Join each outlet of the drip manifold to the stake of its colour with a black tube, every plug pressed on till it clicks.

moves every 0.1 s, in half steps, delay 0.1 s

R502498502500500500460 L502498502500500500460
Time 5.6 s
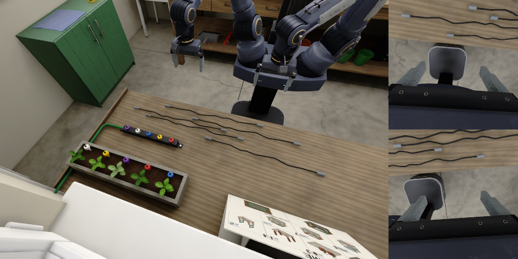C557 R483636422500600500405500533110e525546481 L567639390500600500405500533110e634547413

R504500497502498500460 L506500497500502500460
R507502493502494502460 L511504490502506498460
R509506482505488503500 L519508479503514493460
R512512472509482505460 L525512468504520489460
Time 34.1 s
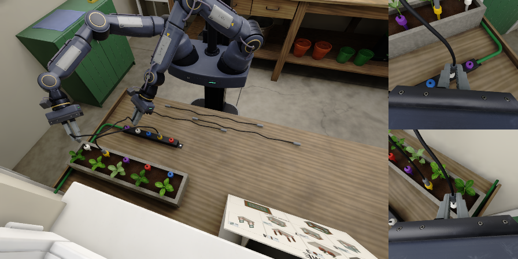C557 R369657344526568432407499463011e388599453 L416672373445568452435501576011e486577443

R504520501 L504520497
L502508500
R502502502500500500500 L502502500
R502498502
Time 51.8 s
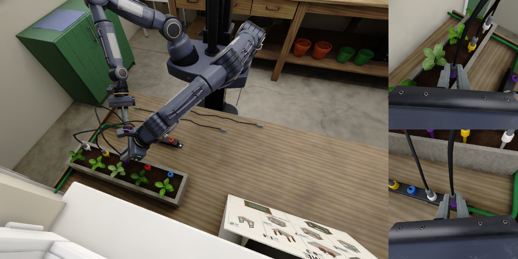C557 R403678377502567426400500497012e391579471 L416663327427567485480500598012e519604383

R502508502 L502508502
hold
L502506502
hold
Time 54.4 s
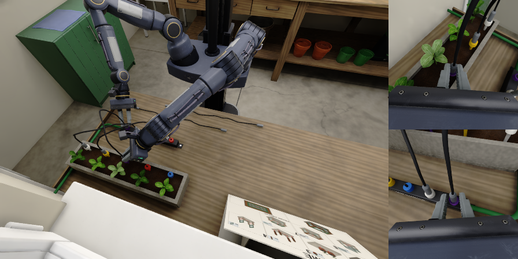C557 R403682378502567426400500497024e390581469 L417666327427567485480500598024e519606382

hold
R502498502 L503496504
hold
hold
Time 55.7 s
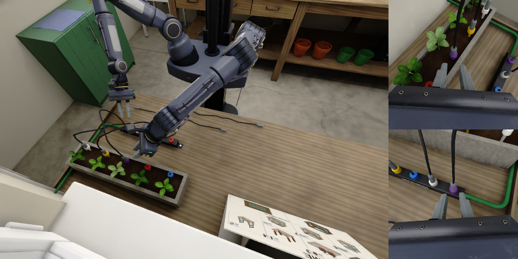C557 R402675388502575434401492489024e398569476 L433660331436576487483503599024e530591383

R502484526527482520500 L579486516497508470500
R500484526527480520500 L581486516497508468500
R496486529527480518500 L582488518497508468500
R492492530525482518500 L578492518499510468500
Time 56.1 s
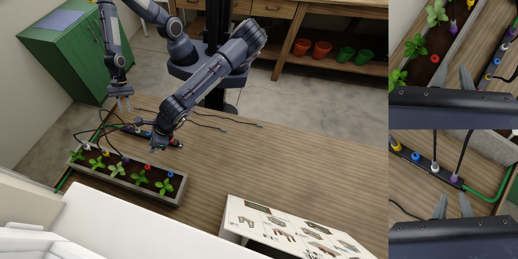C557 R402672393499585447405483475024e407561472 L447658333451586488489507599024e534583386

R490496530525482520500 L578498520499510466500
R489500530527482520500 L580504522497508466500
R487502530527482520500 L579510524497508468500
R485504531527482520500 L577514526497508468500
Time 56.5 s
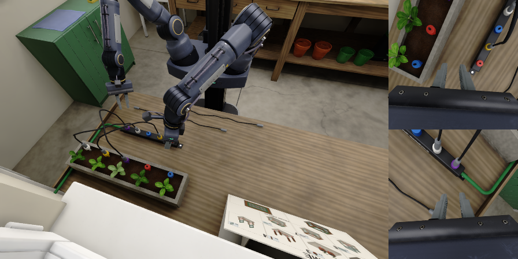C557 R399672400491594466413476457024e416556468 L465658338474596490499510599024e537574392

R485506533527480520500 L577516526499508468500
R485504531527480518500 L577516526497508468500
R487504530525482518500 L579516526497510468500
R489504530525482520500 L577514528497510468500
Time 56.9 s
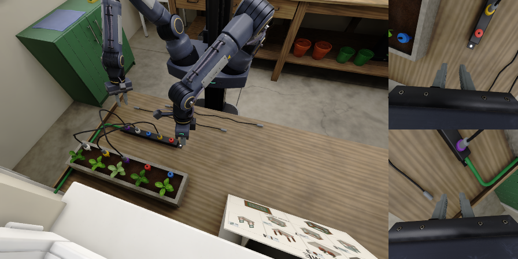C557 R396673405483597480423474442024e419555465 L479662343494599489506511599024e537570395

R494504527527482520500 L577514526499508468500
R501502522527482520500 L577514526497508466500
R511500517527482520500 L577514528497508466500
R517500516525482518500 L574514531497508468500
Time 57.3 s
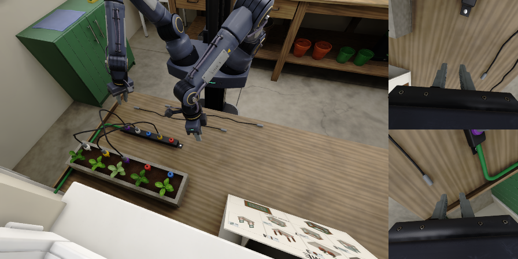C557 R395674411469595497437477426024e424555458 L497665350519597487516510598024e536565400

R522500513527480518500 L570514536497508468500
R524500510527480518500 L561516541497508468500
R524500510527482520500 L556518550499508468500
R524500510525482520500 L553518554499508468500
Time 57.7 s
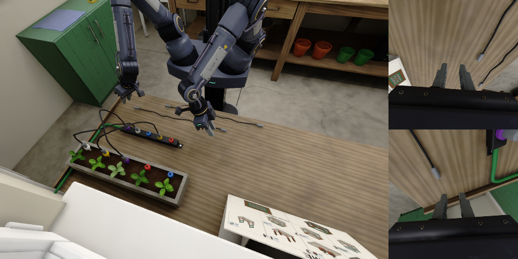C557 R399674413455589510451485414024e430556450 L510669358540590484524506597024e533563403

R524498510525482520500 L549518555497508468500
R524500510525482518500 L545520556497508468500
R522508509523484517500 L540526550498506472500
R517518505520486513500 L532532539499506478500
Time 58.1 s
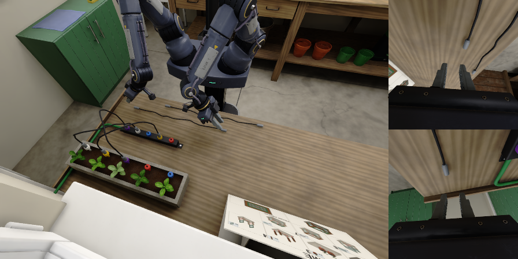C557 R404675415442579518464495407024e438559441 L519673369558579480530502595024e525564406

R513528504514490510500 L524536527500504486500
R509532503509494507500 L513536516499502492500
R507528503 L505530509499500496500
R503522504 L503524506
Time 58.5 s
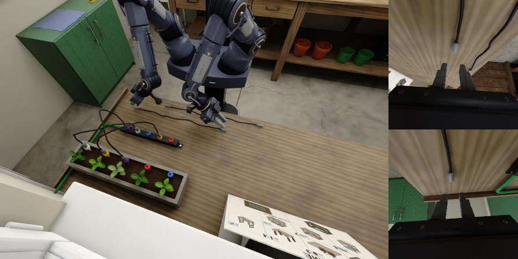C557 R406681415436574521469500405024e442565433 L522681373563574478532500595024e518569405

R500512502 L502512502
hold
hold
hold
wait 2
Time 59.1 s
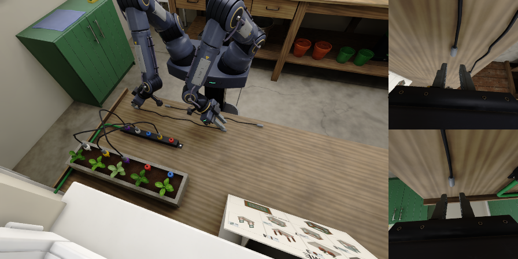C557 R406682415437575521469500405024e442566432 L522683373563574479532500595024e517570404

L498498500
hold
hold
hold
R500512502 L502512502500502500500
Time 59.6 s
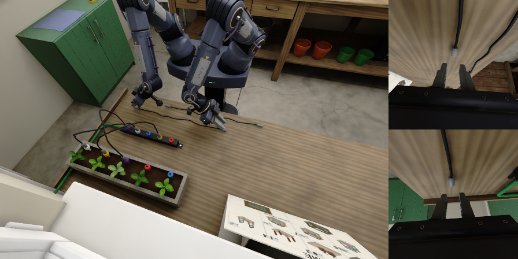C557 R406682415437575521469500405024e442566432 L522682373563574479532500595024e517570404

R501526504500502502500 L502528502500506500500
R501538504500504502500 L502540500500506500500
R502542502500504500500 L500542502498504500500
R502536502 L500536502
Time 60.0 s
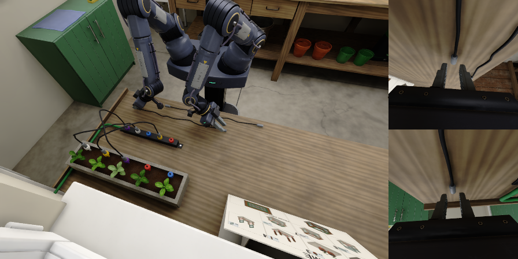C557 R406690415437574522467500406024e443571426 L522690373563574476535500594024e513575403

R500522502 L500524502
R500510502
L502504502
hold
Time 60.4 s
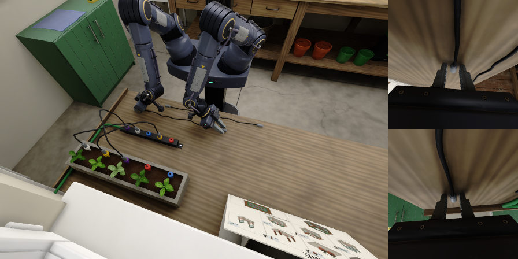C557 R406693415437574523467500406024e443574424 L522692373563574476536500593024e512577402

hold
R502502502500500500476 L502504502500502502476
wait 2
L502504502500500500500
hold
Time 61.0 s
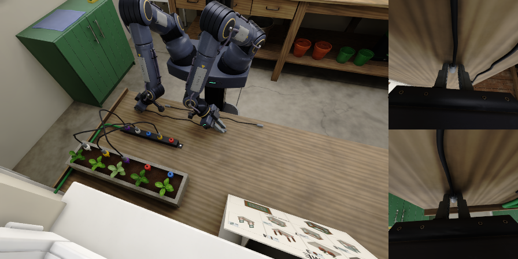C557 R406693416436574523466500406012e443574424 L522693374563574476536500593013e512577402

hold
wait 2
R502492500498500498500 L500494498500500502500
R504480497495502497500 L496480499501500504500
R509460495493504495500 L490460500501498508500
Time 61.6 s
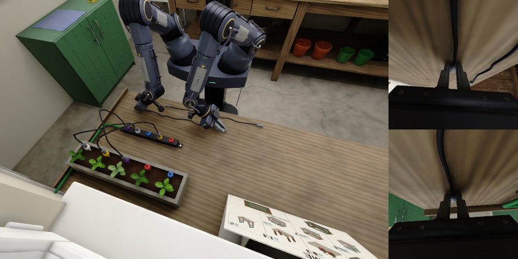C557 R406692415437574522466500406011e442572425 L522692373562574476536500593012e513575402

R519446491491506493500 L479442495500496512500
R527438482486508490500 L465432485501494518500
R534438470483512484500 L452428475502494524500
R542444461479516481500 L438428463503492530500
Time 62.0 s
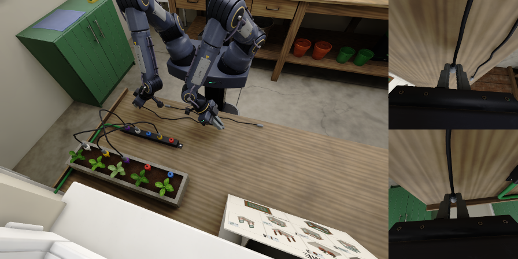C557 R410681412443580519462495408011e440562436 L516680371555581478533503594012e523566405

R547450454474516478500 L428430455503490534500
R549452452472518476500 L423432449504488538500
R549452450472518476500 L421432450504488540500
R549454450472518478500 L424432451504490540500
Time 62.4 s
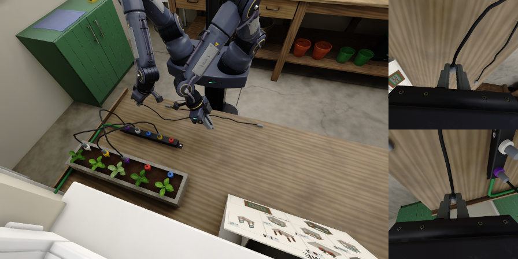C557 R420670402459591510449486415011e437555447 L501665361534592483524508597012e533562405

R551454450472518478500 L424432451504490538500
R551452450472518476500 L421432450504490538500
R551452450472518476500 L419434448504490538500
R551460450472516476500 L419442448502490538500
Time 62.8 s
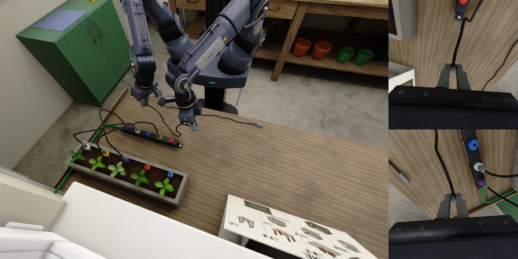C557 R431661392475597495435480426011e435552454 L485651350509599488514511598012e536563401

R551466450472516478500 L419448448502490538500
R552470447472518476500 L417458446504488538500
R556476447472518476500 L414466445504490538500
R556480445472518476500 L412472443502490538500
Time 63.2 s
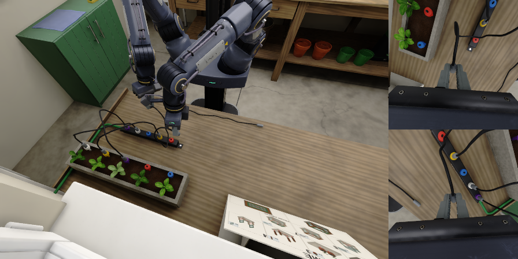C557 R441654381490597478423479440011e435551456 L467641338483598490503511599012e533571395

R554482447472516478500 L414476445502490538500
R553484449472516478500 L417480448502490538500
R551490452472518476500 L424486451504490536500
R544506455472518476500 L435500458504490536500
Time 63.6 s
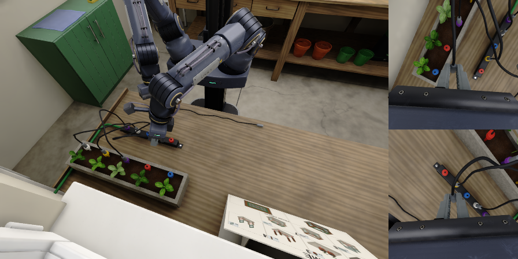C557 R451651371501593463414481452011e436551455 L452637327462592490495509599012e529579390

R532524461472518476500 L450520467503490534500
R521544468472518478500 L471542480501490532500
R512558474472516478500 L487558492500492528500
R507568479473514480500 L498568498502492526500
